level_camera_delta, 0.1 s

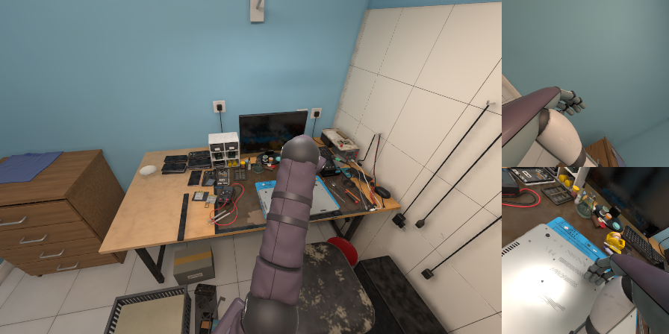R 248 729 697, 5 97 -24, -20 24 95, 100, tips 15 -16 139, 21 100 141, 4 100 141, -12 100 136, -27 102 121. L -685 509 -2, -60 -4 80, 80 -5 60, 114, tips 15 24 137, 21 -109 141, 4 -109 140, -13 -110 136, -28 -111 118. Camera 804, 0 62 79, 100 0 0

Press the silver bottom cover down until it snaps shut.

R502510488500500500501t500501501i500500500m500500500r500500500l500500500 L500500500
